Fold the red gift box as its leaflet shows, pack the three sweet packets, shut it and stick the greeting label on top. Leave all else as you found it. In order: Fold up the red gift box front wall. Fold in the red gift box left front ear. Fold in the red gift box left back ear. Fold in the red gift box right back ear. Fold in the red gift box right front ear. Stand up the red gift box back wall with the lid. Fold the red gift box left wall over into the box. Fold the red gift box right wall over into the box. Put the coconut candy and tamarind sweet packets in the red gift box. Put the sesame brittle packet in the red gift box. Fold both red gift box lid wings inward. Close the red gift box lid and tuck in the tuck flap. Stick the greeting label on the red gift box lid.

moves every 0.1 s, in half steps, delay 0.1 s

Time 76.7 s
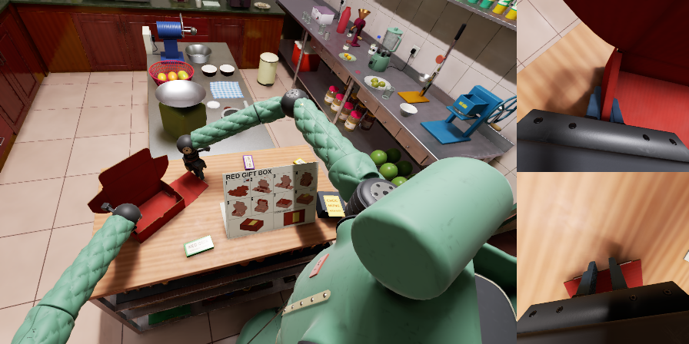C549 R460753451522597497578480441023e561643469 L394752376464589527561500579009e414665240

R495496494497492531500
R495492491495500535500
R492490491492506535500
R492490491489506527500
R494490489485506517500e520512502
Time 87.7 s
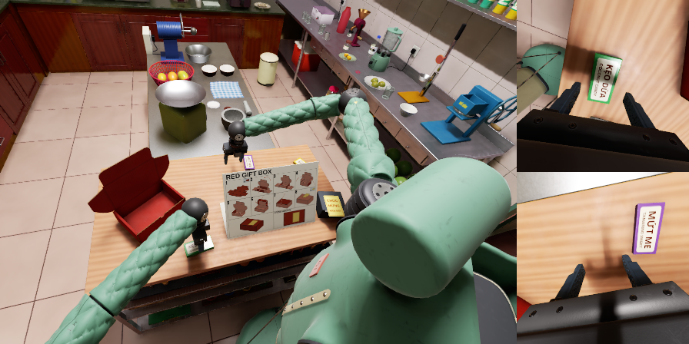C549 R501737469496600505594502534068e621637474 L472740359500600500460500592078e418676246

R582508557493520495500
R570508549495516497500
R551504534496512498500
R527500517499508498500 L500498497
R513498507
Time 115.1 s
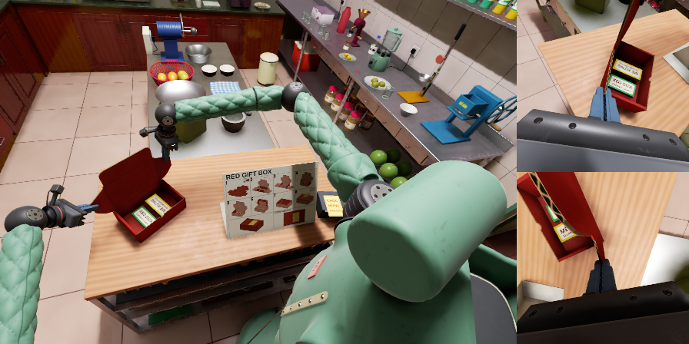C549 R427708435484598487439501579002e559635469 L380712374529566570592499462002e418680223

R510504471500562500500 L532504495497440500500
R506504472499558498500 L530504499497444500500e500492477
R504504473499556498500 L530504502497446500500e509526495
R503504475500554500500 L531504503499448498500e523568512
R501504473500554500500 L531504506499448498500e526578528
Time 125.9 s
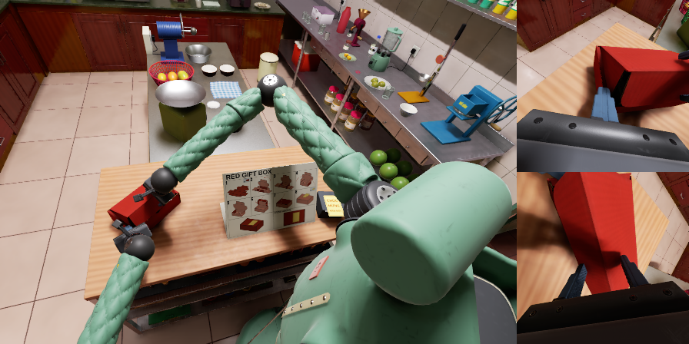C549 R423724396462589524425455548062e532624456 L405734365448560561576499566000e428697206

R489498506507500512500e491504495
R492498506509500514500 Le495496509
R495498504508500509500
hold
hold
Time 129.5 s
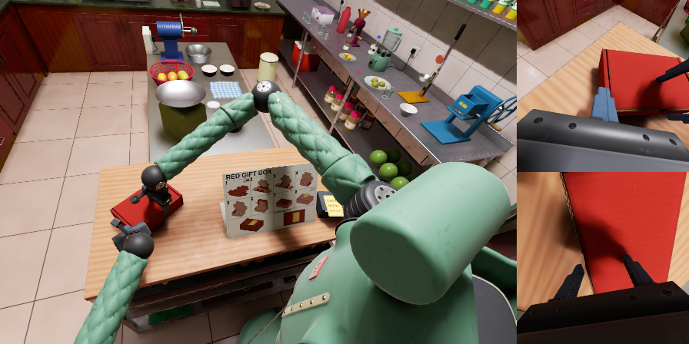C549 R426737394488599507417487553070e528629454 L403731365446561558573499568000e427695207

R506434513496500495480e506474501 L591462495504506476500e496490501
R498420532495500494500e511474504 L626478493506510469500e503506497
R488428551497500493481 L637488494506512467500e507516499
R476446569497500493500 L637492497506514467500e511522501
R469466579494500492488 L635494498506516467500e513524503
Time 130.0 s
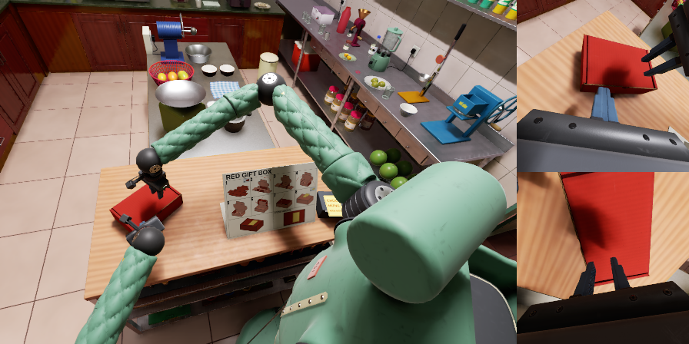C549 R425722401494600504416492554020e532621456 L426721364463569562573481565000e426694206

R466476579495500494500 L640494497507516464500e512526506
R472480567496500495494 L638494496507514464500e513530507
R484484547499500496500 L641492496508514465500e516534510
R493488526500500497500 L640492497508514465500e518536516
R498492510 L644492499508516465500
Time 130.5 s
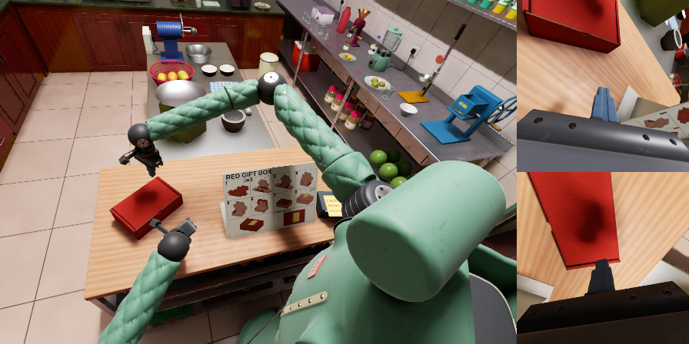C549 R417716420500600500416500554000e533621456 L462720364494571570571454553000e430701207

L638494501506516467510
L636496503506512469507
L632498507505510475507e533554540
L637500507505510478500e536556548
L636502508504510479507e542560551
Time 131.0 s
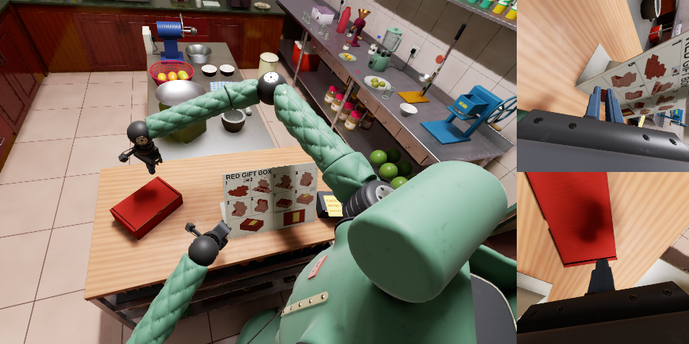C549 R416715421500600500416500554000e533621456 L500718366522564574560431542004e438716216

L635504511504510479500e550564552
L631504512504508479504e554562551
L634504512505508478500e562564550
R500498497 L632504514505510478504e568564548
L632504514505510478500e571560546
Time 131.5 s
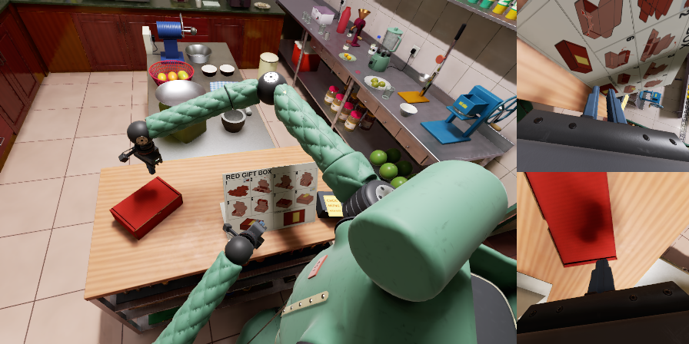C549 R416715421500600500416500554000e532621456 L536720371540555573548419534015e452734231

L634504512505508478504e575558545
L633504511505508481500e580556541
L630504511505510481504e583552538
R500496497 L631504512505510478500e586548536
L631504512505508478503e587544535
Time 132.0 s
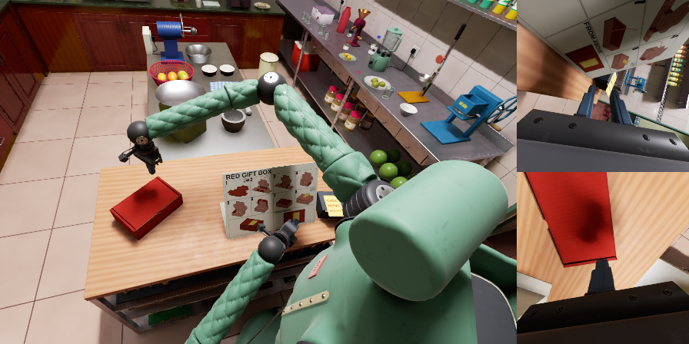C549 R416715421500600500416500554000e532621456 L571721376556542572534410527027e475751244

L622510520503508482500
L611520529503508485500
L589532536502504490500
L564540541
L542532533
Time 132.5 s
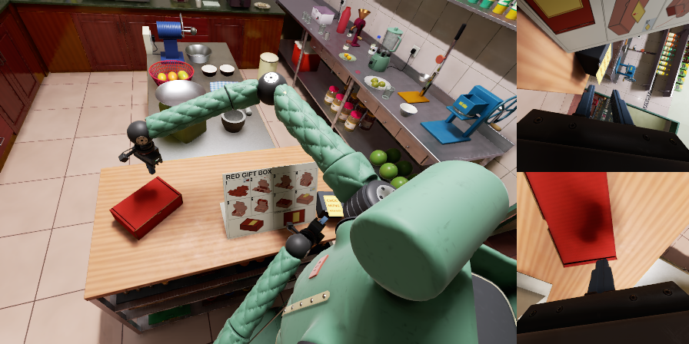C549 R416715421500600500416500554000e532622455 L603726384566530569521405522030e499761254

L525518521
L509508508
hold
hold
L507500502e492494512
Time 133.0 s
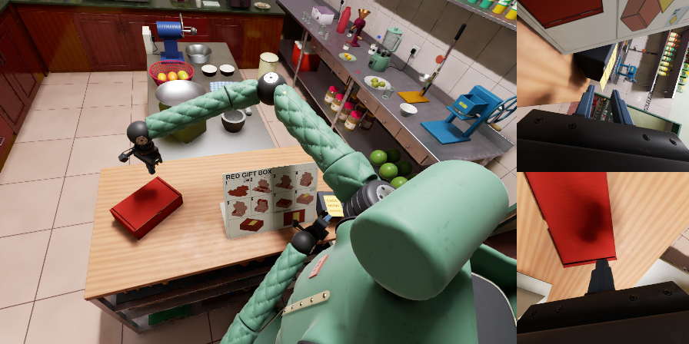C549 R416715421500600500416500554000e532622455 L609732390566530569520404521030e505763257

L516504510e498494520
L528508521
L534512529500500500494
L533512528
L527508524502500499490
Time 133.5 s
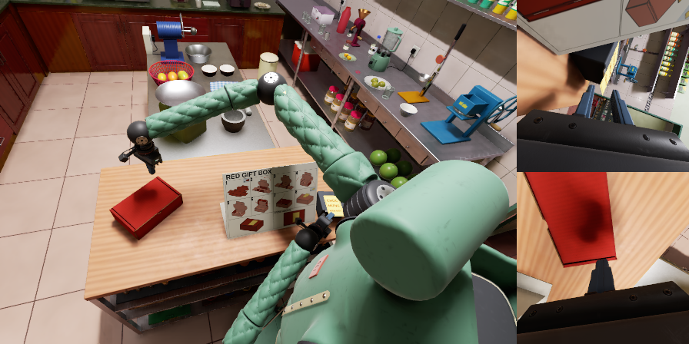C549 R416715421500600500416500554000e532621455 L614734395566530569520405522030e509763262

L519506518
L516504513500500500500
L509502505
hold
hold
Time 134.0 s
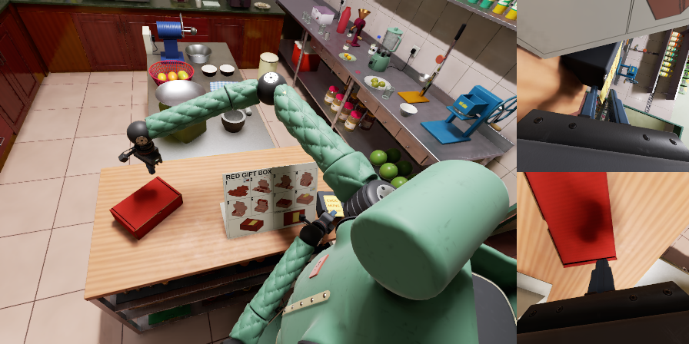C549 R416715421500600500416500554000e531621455 L619736400566529569520404521020e514763266

L500496497500500500480
hold
hold
L500502497
L500504497
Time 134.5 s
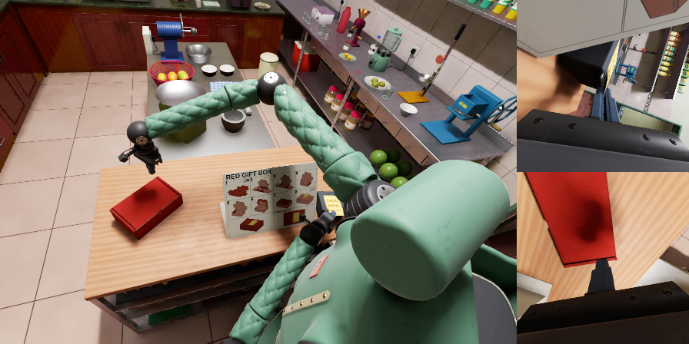C549 R416715421500600500416500554000e532621455 L619735400567528569519404521001e514763266

L500494497
L502482499
L500466500e495492525
L500452500e492488532
L500438500e495488535
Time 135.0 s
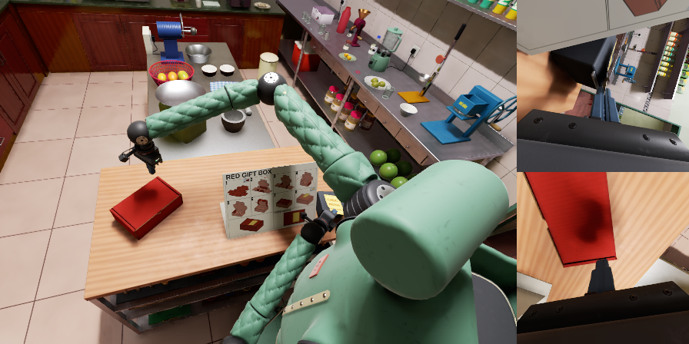C549 R416715421500600500416500554000e532622455 L619730401567529569519404521000e515763268

L500434497e481480544
L493428485e472480538
L485432469e473486517
L469452443e465496482
L454474424e441498455
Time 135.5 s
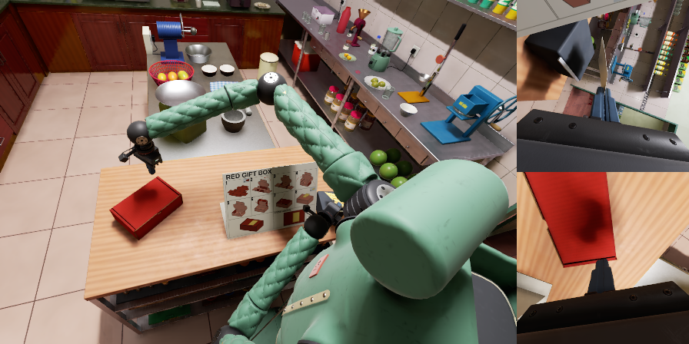C549 R416715421500600500416500554000e531621455 L616713397566529569520404522000e511760275

L434488425e430498436
L418492440500498500500e427492433
L405496456500496500500e414484436
L399498468
L396500474501496502500
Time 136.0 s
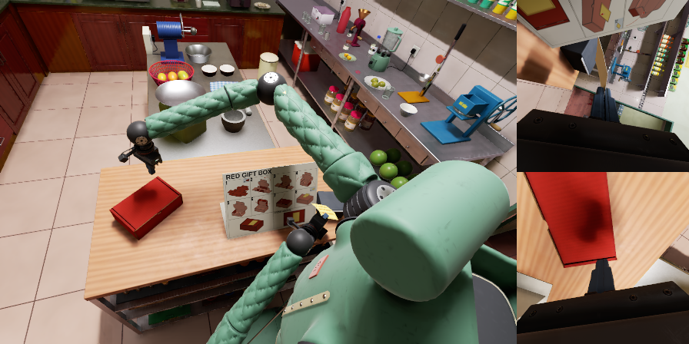C549 R416715421500600500416500554000e532622455 L592711379565530570520404522000e490757255

L393498473
L393498473500496500500
L393496473502496499500e405450430
L396498474502496499500e406444429
L396496474500496500500e411438428
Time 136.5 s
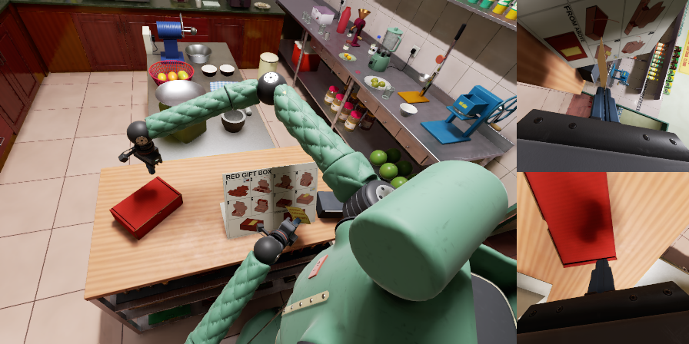C549 R416715421500600500416500554000e532621456 L563711372562529573519404522000e467746236

L396496474500496500500e417434426
L395498475500496500500e420430423
L393500473500496500500e423426424
L392498472500494500500e427420423
L396496474e438420427
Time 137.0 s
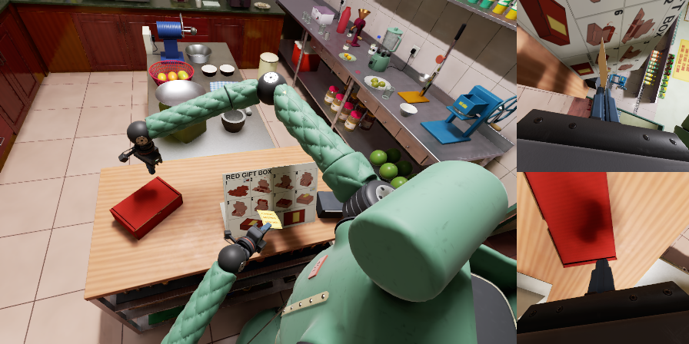C549 R416715421500600500416500554000e532621456 L536711365560529575518404523000e452733219

L393496473501496502500e445420426
L396498474500496500500
L396498474500496500500
L393498479500496500500
L395498485500496500500
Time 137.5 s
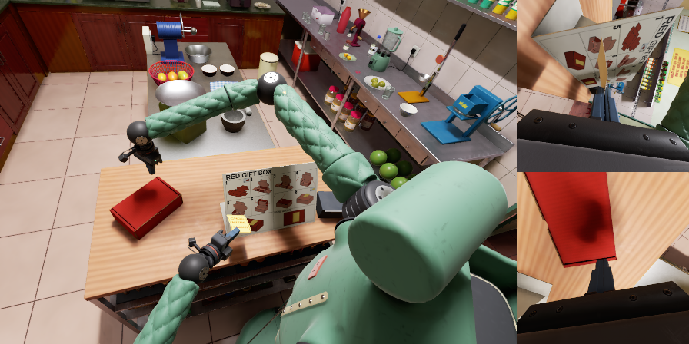C549 R416715421500600500416500554000e532621456 L507710358556529577517404524000e440713198

L391498493500496500500
L396500505500494500500
L393500517500486500500
L395500529501480502500e494492502
L393500540501472502500e489488514
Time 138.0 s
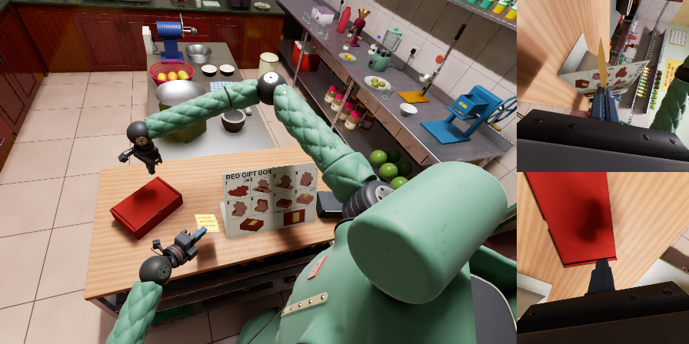C549 R416715421500600500416500554000e532621456 L477711358550529582515404525000e438706189

L398502549500468500500e485488525
L403504561500466500500e484496541
L406502568500466500500
L412502572500466500500
L411502575500466500500
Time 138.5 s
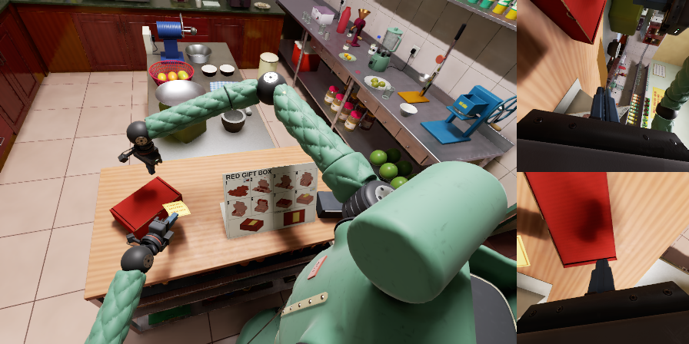C549 R416715421500600500416500554000e532621456 L446712375522529593506404528000e434704198

L416502574498468501500
L416502574498468501500
L422502569500468500500
L428502561500470500500
L448502544501478502500
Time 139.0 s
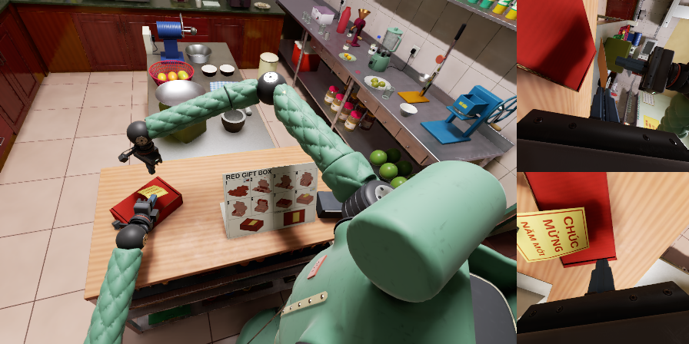C549 R416715421500600500416500554000e533621456 L425713392498530595499405530000e437714213

L467500526501486502500
L486500511e502506524
Le496496514
L503496497500498500500
hold
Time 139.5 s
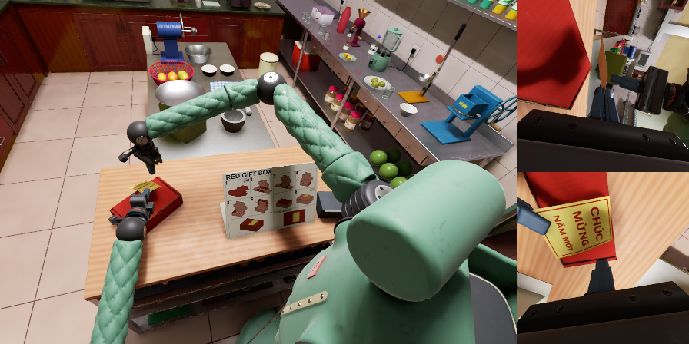C549 R416715421500600500416500554000e533621456 L418714397490529595497404529000e440720221

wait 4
L502498499
hold
hold
hold
L509506498
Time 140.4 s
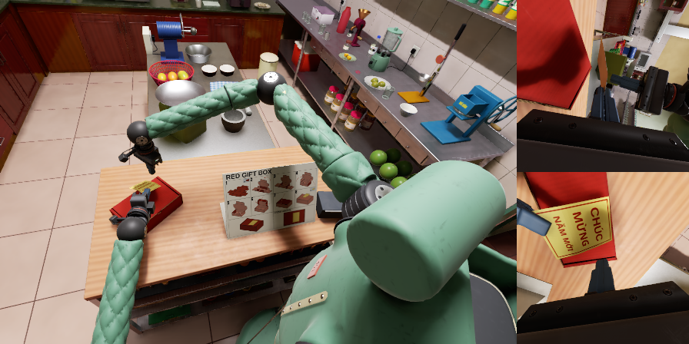C549 R416715421500600500416500554000e533621456 L418714397489529595496404529000e441721222

L513516497
R497500490 L517526496
R489506480500502500500 L519530495
R479518465500506500500 L515532493
R472526453500508500500 L511534491
